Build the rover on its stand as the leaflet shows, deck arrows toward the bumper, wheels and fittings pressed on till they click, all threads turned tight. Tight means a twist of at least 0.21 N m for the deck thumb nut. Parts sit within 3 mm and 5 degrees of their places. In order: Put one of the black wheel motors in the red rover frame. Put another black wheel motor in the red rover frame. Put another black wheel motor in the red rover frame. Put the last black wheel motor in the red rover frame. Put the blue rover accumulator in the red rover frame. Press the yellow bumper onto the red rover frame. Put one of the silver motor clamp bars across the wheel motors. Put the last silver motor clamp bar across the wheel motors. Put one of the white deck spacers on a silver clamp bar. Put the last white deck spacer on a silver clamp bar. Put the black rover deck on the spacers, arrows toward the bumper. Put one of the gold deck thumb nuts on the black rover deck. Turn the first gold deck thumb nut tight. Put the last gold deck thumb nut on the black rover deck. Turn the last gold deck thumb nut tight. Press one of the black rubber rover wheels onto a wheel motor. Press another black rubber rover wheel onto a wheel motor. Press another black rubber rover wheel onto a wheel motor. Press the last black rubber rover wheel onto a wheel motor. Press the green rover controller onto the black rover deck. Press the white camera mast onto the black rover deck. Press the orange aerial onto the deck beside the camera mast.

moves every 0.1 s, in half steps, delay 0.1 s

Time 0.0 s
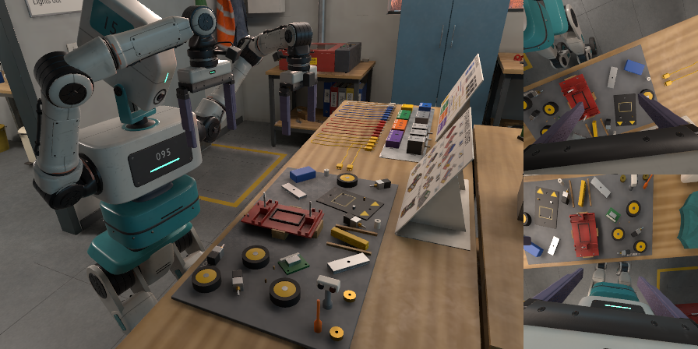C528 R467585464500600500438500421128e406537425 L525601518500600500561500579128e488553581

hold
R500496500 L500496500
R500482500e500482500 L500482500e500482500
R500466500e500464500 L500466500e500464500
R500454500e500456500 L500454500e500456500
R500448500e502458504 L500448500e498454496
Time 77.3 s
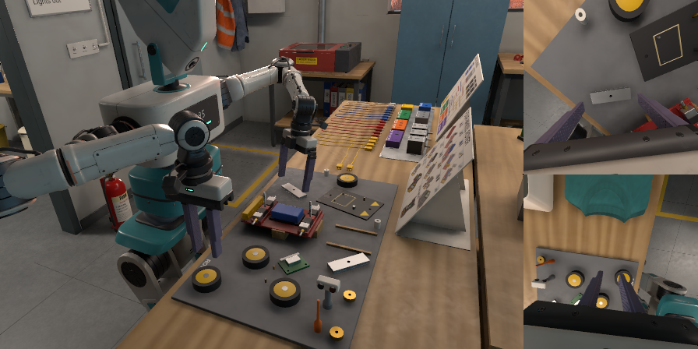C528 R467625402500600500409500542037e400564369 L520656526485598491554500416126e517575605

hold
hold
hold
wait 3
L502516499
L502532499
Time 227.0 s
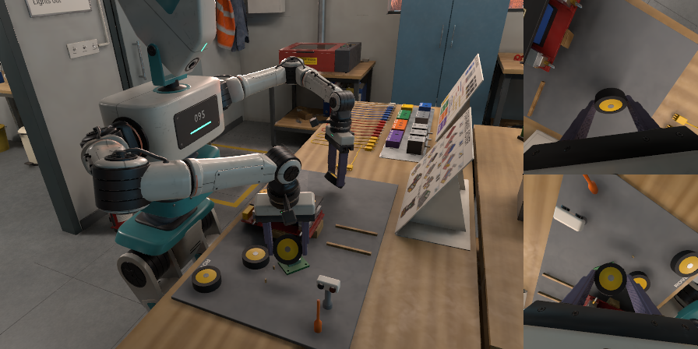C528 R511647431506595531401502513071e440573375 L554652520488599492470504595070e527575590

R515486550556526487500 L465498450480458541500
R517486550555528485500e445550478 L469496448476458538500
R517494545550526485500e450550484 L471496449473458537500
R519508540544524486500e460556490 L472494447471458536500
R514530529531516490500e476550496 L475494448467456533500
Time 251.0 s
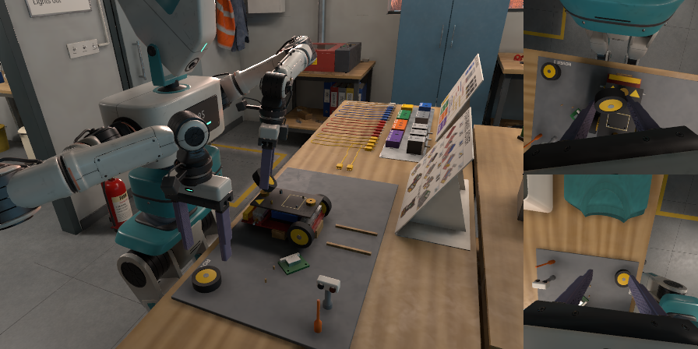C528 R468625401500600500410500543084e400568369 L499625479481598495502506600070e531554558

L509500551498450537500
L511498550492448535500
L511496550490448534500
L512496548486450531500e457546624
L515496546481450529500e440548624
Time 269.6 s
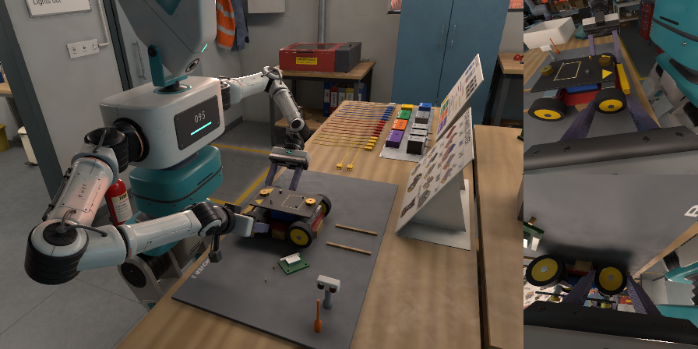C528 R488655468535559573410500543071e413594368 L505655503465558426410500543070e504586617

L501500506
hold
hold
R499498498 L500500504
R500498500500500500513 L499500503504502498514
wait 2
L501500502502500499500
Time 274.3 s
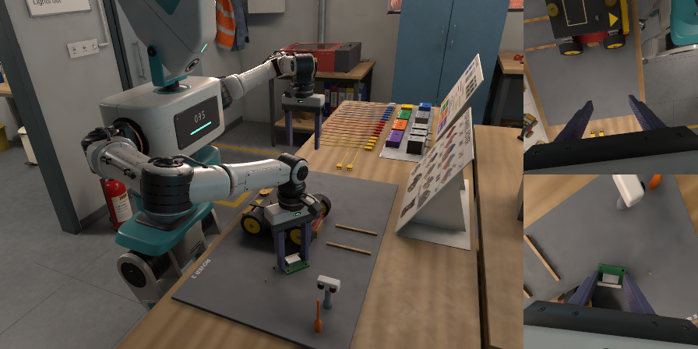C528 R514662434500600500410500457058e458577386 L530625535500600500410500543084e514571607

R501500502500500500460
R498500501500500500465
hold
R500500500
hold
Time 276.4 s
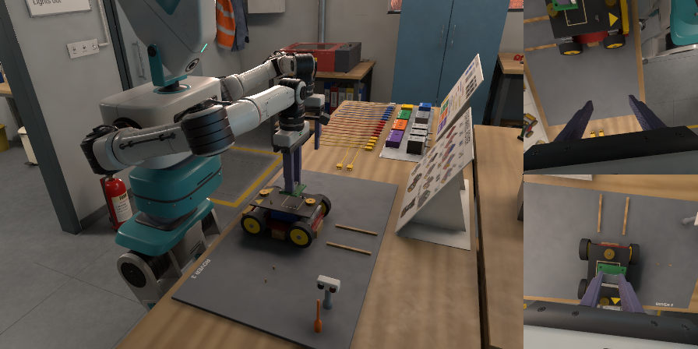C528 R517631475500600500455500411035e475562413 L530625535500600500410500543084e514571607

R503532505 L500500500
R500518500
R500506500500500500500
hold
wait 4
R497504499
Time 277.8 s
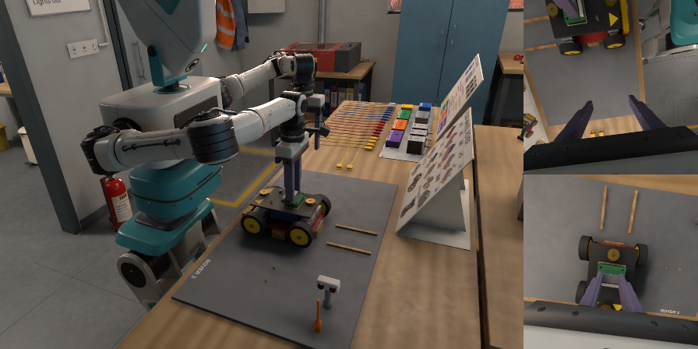C528 R517637475499600500456500410035e476566412 L530625535500600500410500543084e513571607

R500506500
hold
hold
hold
R498504501
R498508501
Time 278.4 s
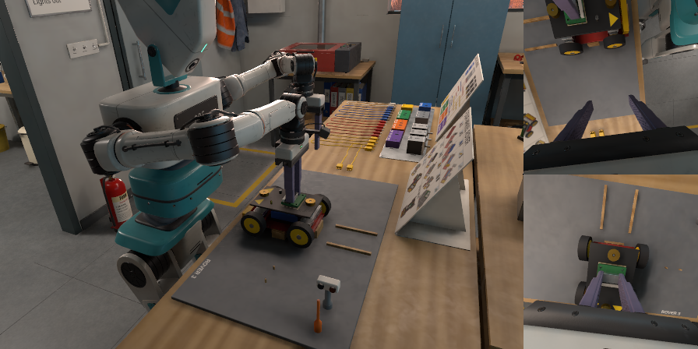C528 R517639475500600500456500410035e476567412 L530625535500600500410500543084e513571607

R498512501
R500512500
R500516500
R497520499
R497522499
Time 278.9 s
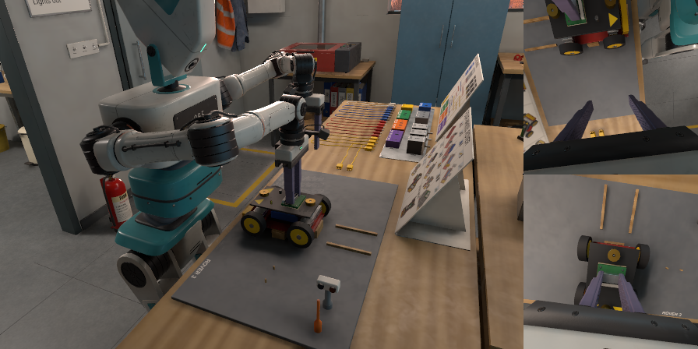C528 R517639475500600500456500410035e476567412 L530625535500600500410500543084e513571607

hold
hold
R497512499
R497506499
R497500499
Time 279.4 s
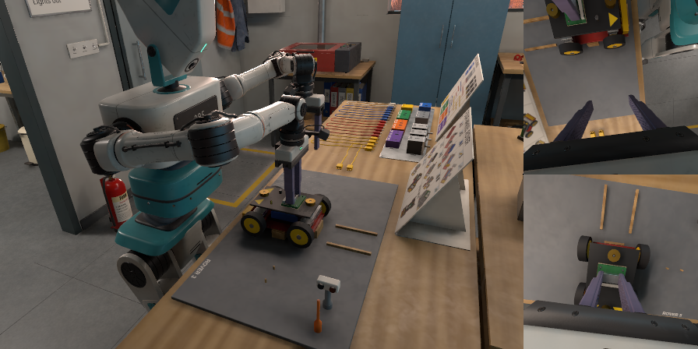C528 R517640475500600500456500410035e476567412 L530625535500600500410500543084e513571607

R497496499
R497494499
hold
hold
R497496499
R497498499501500502513
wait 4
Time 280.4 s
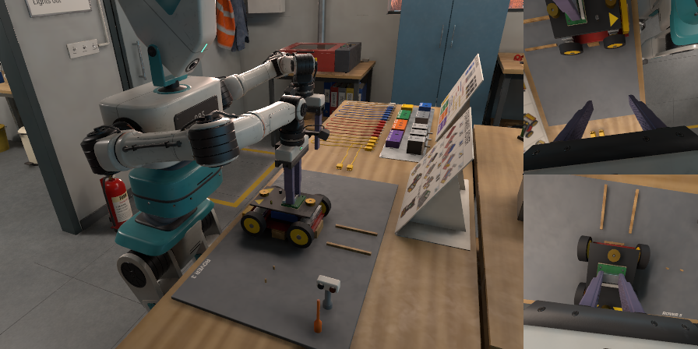C528 R517640475500600500456500410041e476567412 L530625535500600500410500543084e513571607

hold
hold
hold
R502474495500502500500 L509500520
R504454485500510500522 L520500542
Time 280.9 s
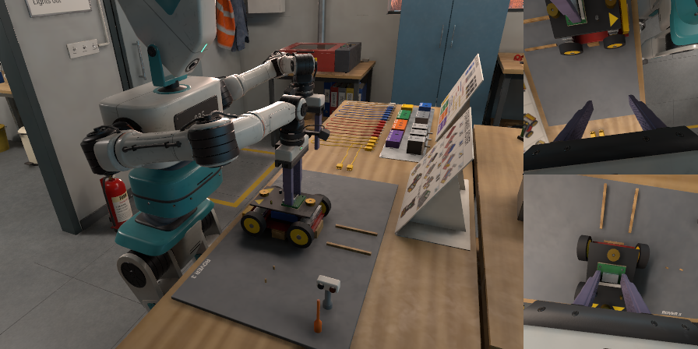C528 R517639475499600501456500410048e476566412 L530625536500600500410500543084e512571608

R508464452500530500500 L527500560
R514486418498548501500e469484453 L532500567
R517500401498556501500 L530500559
R518504398500560500500 L522500547
R518506398500560500500 L515500531
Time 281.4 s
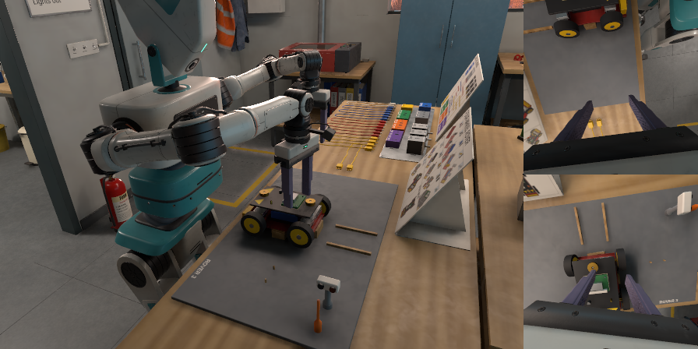C528 R520633457499600501426500433070e468563400 L538625551500600499410500543084e504577617

R520506397500560500500 L507500514
R520508397497560499500 L503500505
R518508398497560499500
R516506399500560500500
R518506398500560500500
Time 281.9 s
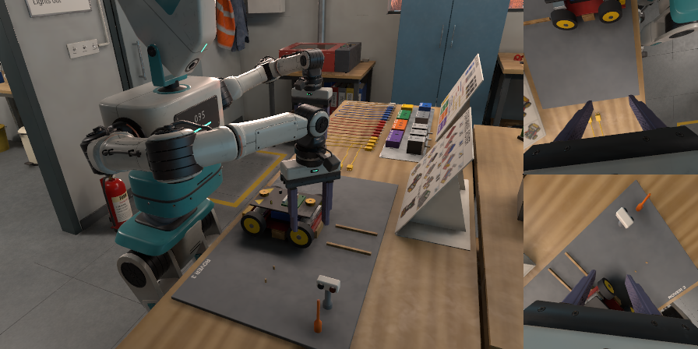C528 R526634429500600501401500484070e460565390 L539625555500600500410500543084e503578617

R518506398498558501500
R517508401498558501500
R515512411497552499500e492500493
R513516425497544499500e496504495
R510522455499526498500
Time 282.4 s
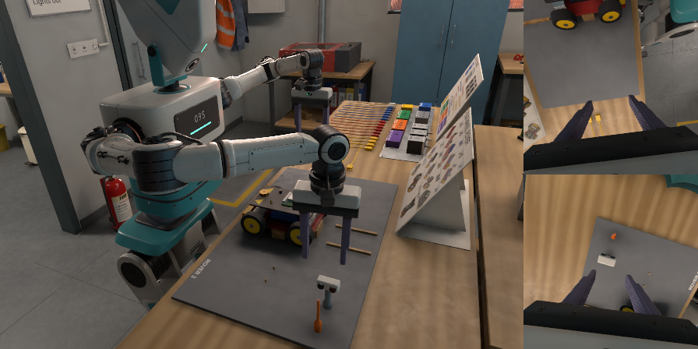C528 R530637402500600500407500537070e457567387 L539625554500600500410500543084e503578617

R503528483
R501518497
R500506500498500501500 L500500500
hold
R500498500500500500500
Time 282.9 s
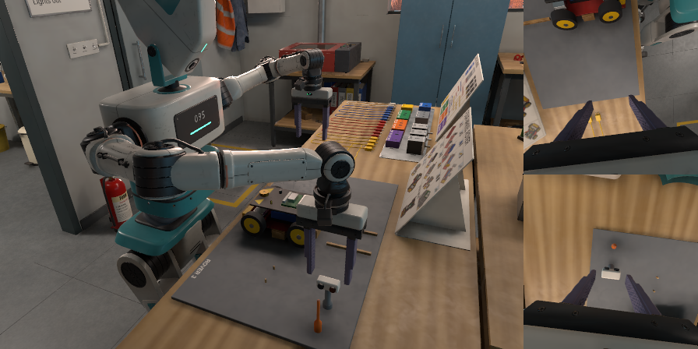C528 R531641399500600500410500544070e457569387 L539625555500600500410500543084e503577617

hold
hold
hold
R500516500
R500532500
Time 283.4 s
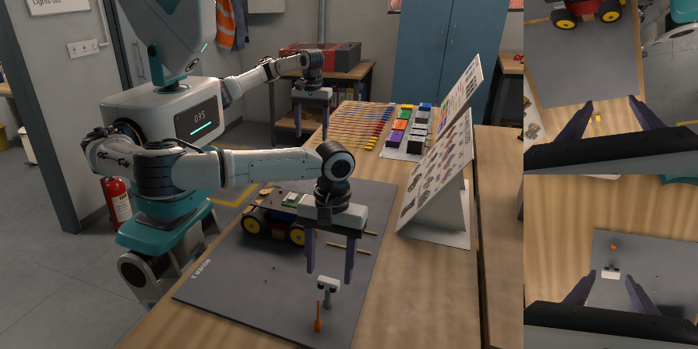C528 R531642399500600500410500544070e457570386 L539625555500600500410500543084e503577617

R500536500
R500526500
R501518502
R500510500
R500504500500498500500
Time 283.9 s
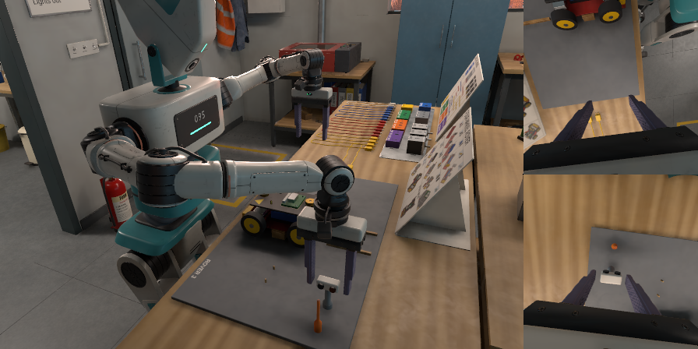C528 R531649399500600500410500544070e458573386 L539625554500600500410500543084e503577617

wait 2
R500500500500500500460
R500500500500500500460
R500500500500500500460
hold
R500500500500500500460
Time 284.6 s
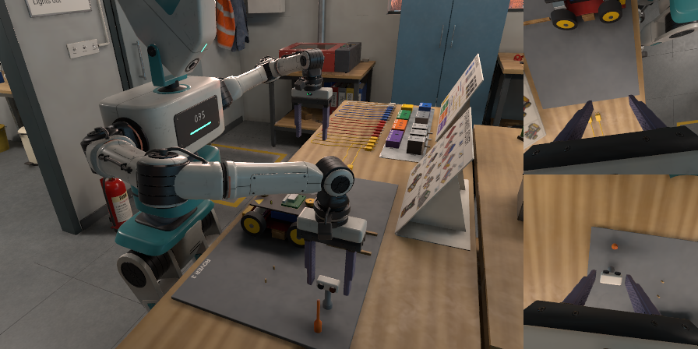C528 R531649399500600500410500543049e458573386 L539625554500600500410500543084e503577617

R500502500500500500490
R500500500500500500490
R500500500500500500490
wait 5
R500476500
R499452503500502500500
R494452520500510500500
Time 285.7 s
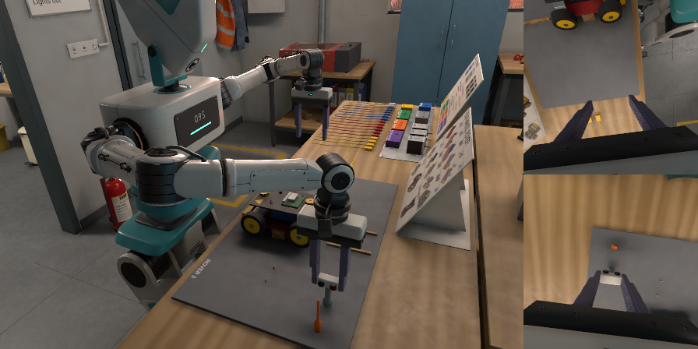C528 R531644399500600500410500544047e457571386 L539625554500600500410500543084e503577617

R488464544500522500500
R484468569500536500500
R479468590500546500500
R475466605500552500500e507462519
R473464610503554501500e512458525
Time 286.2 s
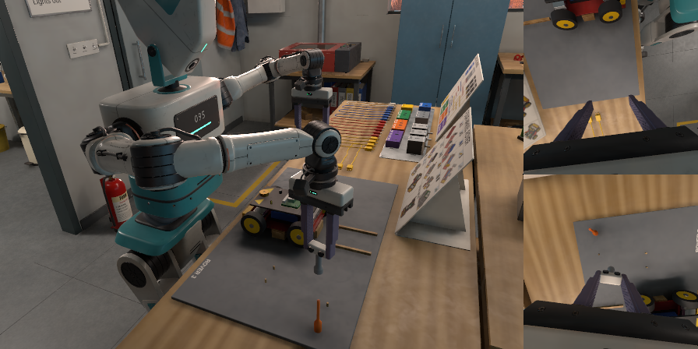C528 R526634419501600499431501572047e457563388 L539625554500600500410500543084e503578617

R473464610503556501500
R473464610501556502500
R473464610501556502500
R474464612502556499500
R473464610502558499500
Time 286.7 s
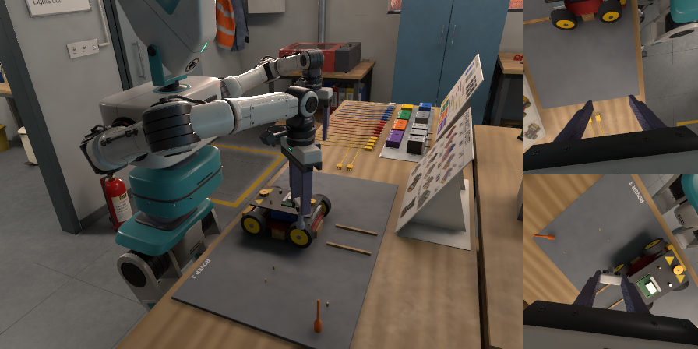C528 R518624449500600500476500597047e462552399 L539625555500600500410500543084e503577617

R473464610500558500500
R473464610501556502500e518454571
R474466608503554501500
R477470600502552499500
R479480585500546500500
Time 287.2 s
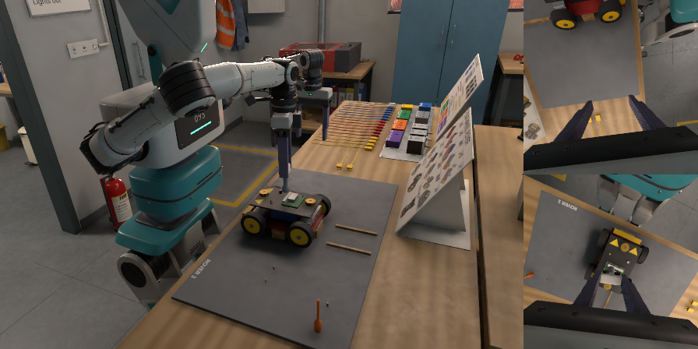C528 R511615479500600500528500596047e467540418 L539625555500600500410500543084e503577617

R486508560500532500500
R493532537502518499500
R496538515
R499530503
R500516500500500500500
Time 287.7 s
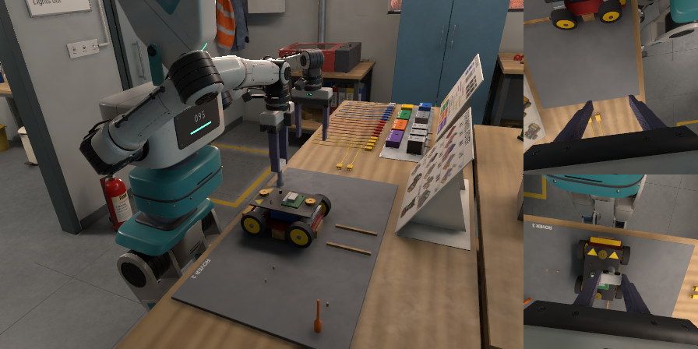C528 R508621488500600500543500590047e469540425 L539625554500600500410500543084e503577617

hold
hold
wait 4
R500504500
R500508500498500501500
R500510500
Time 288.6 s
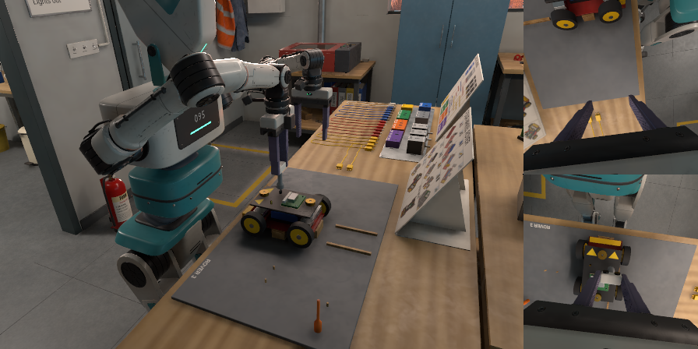C528 R508623488500600499543501590047e470541426 L539625554500600500410500543084e503577617

R502508499
R500508500
R500508500
R500506500
R500502500
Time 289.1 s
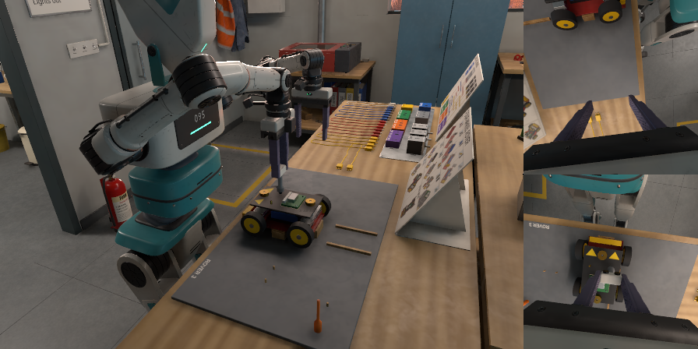C528 R509625488500600499543501590047e471542426 L539625554500600500410500543084e503577617

hold
hold
R500504500
R500508500
R500510500
R500510500
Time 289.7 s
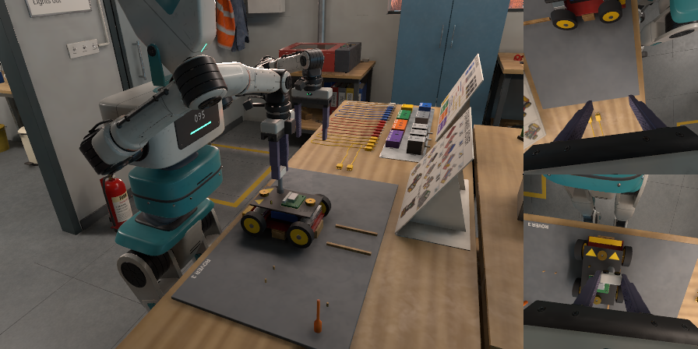C528 R509626488500600499543501590047e471542426 L539625554500600500410500543084e503577617

R500512500
R500512500
R500516500
R500520500
R500522500500500500500
hold
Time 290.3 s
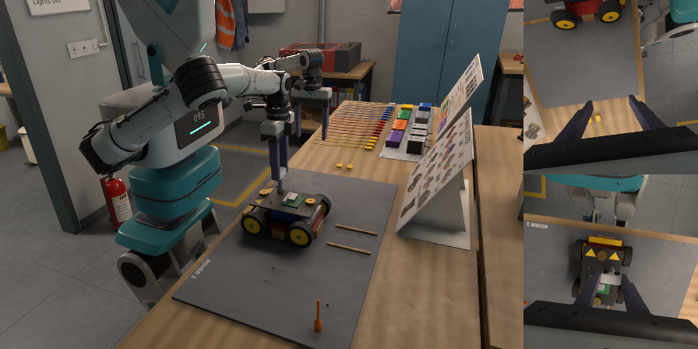C528 R509627488500600499543501590047e471543426 L539625554500600500410500543084e503577617

hold
R500514500
R500506500
R500502500
R500498500
R500496500
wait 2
R500498500
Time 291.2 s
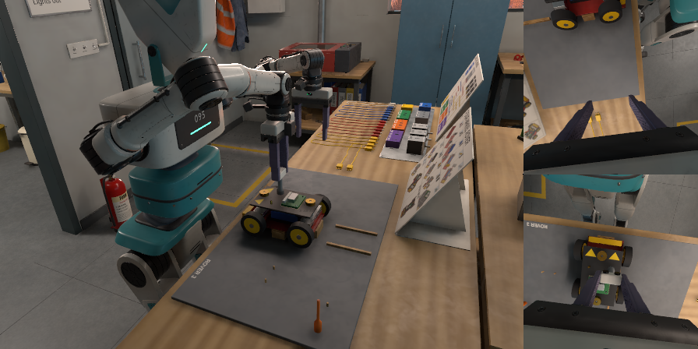C528 R509627488500600499543501590047e471542426 L539625554500600500410500543084e503577617

R500500500500500500513
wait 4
R500500500
hold
hold
R500474500
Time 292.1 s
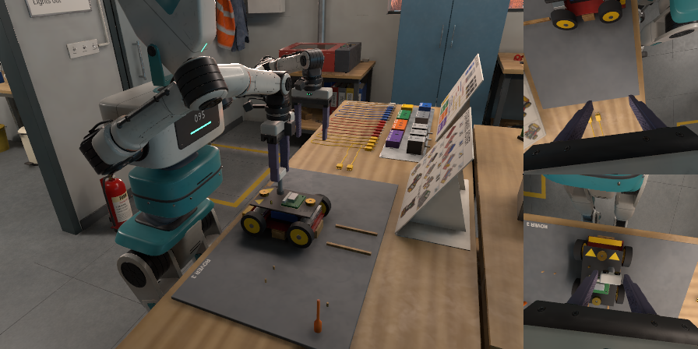C528 R509627488500600499543501590060e471542426 L539625554500600500410500543084e503577617

R501450493500502500478
R505446464499510498500
R509456431500520500500
R512484405500526500500
R515512391500530500500
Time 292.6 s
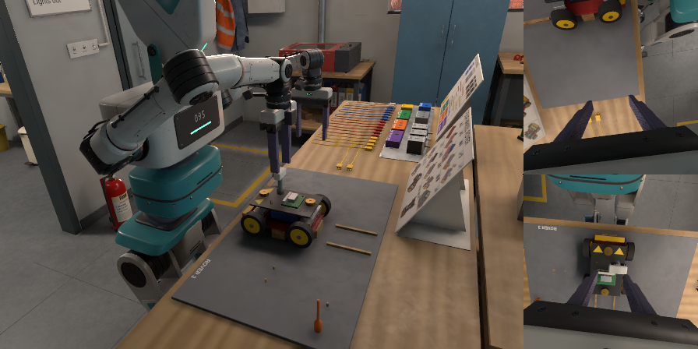C528 R510616478500600499553500585056e465538416 L539625555500600500410500543084e503577617

R516526384500532500500
R516526384500532500500e466512439
R516524384498532501500e466512447
R516524386498532501500e470516450
R516524386500532500500
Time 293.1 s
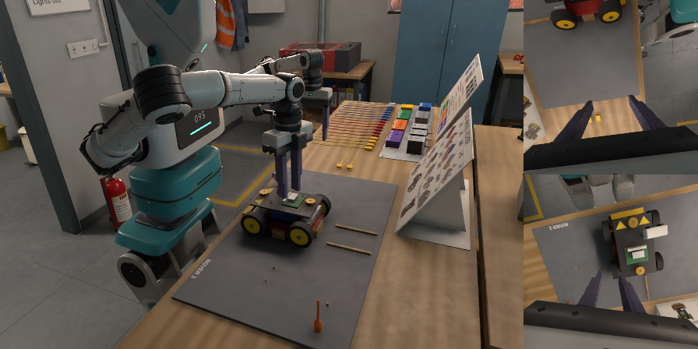C528 R515622446500600500576500565038e456543399 L539625555500600500410500543084e503578617

R516524384500532500500
R516524384498532501500
R516524386498532501500
R516524386499532498500
R516524384499532498500
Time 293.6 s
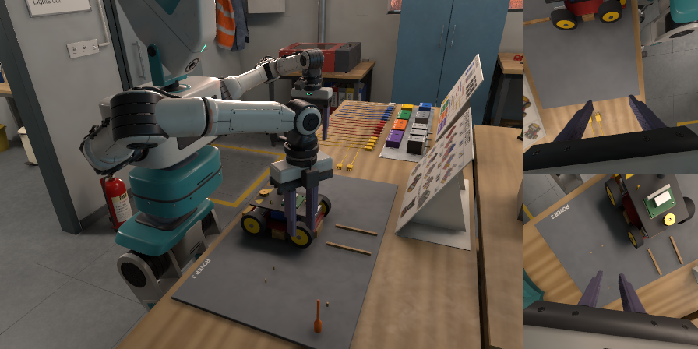C528 R519629414499600500592501539038e449550388 L539625555500600500410500543084e503577617

R516524386499532498500
R516524390498532501500
R513526407498526501500
R508530429499520498500
R505530460499512498500e504512498
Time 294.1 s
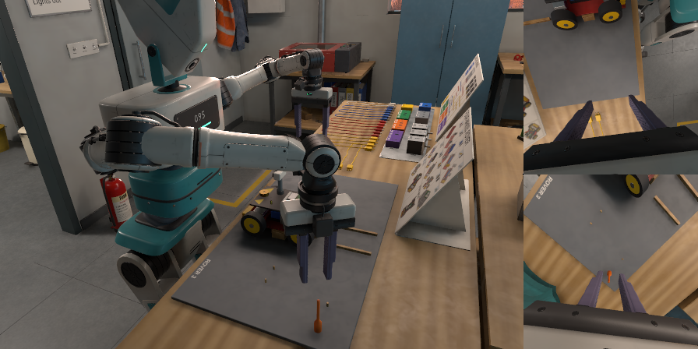C528 R523636386499600501599501512038e449558384 L539625554500600500410500543084e503577617

R504526485
R502516499
hold
hold
hold
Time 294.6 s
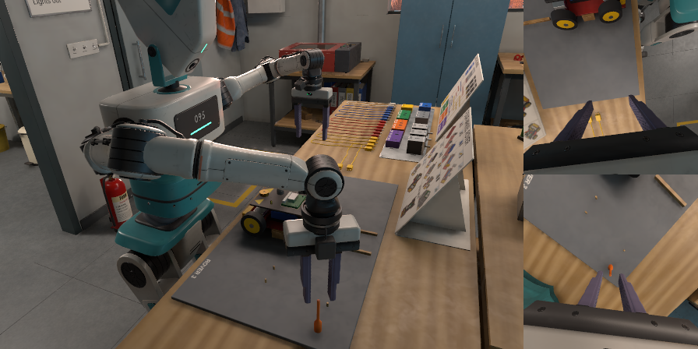C528 R524641383500600500600500509038e450559384 L539625554500600500410500543084e503578617

hold
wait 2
R500518500
R500538500
R500550500e505528493
R500550500e502534490
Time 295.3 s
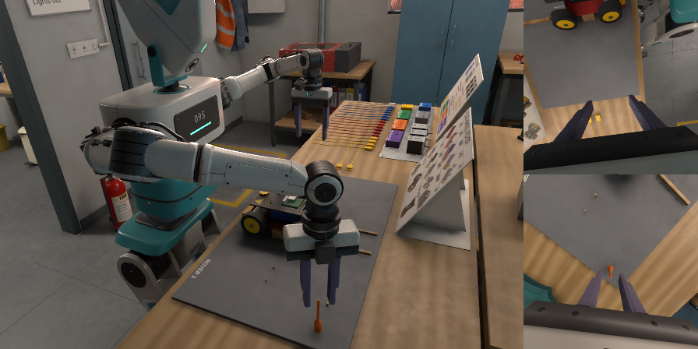C528 R524646383500600500600500509038e451562383 L539625554500600500410500543084e503577617

R500550500e503532492
R500550500
R501546502
R500540500
R500526500
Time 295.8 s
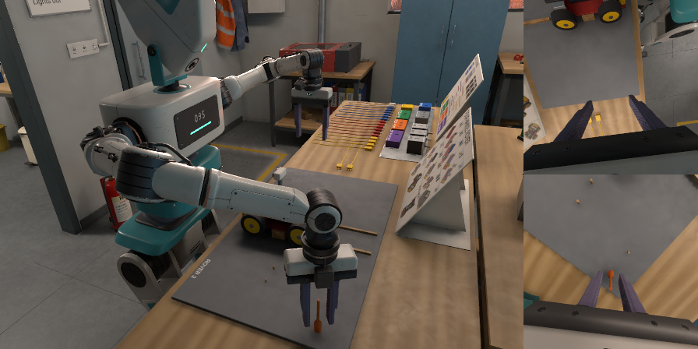C528 R524659383500600500600500509038e452570382 L539625554500600500410500543084e503577617

R500514500
hold
hold
R500500500500500500462
hold
hold
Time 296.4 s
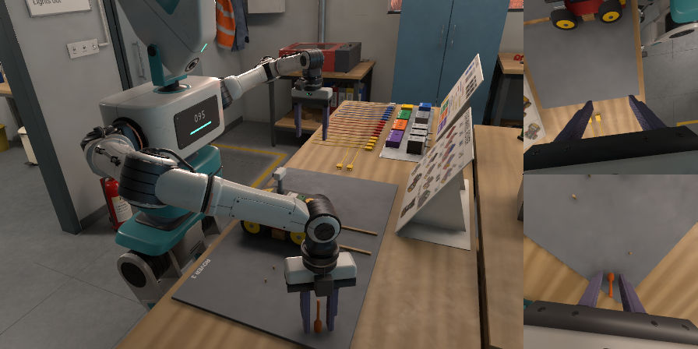C528 R524662383500600500600500509038e452570382 L539625554500600500410500543084e503577617

hold
hold
hold
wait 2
R500474500
R499452503
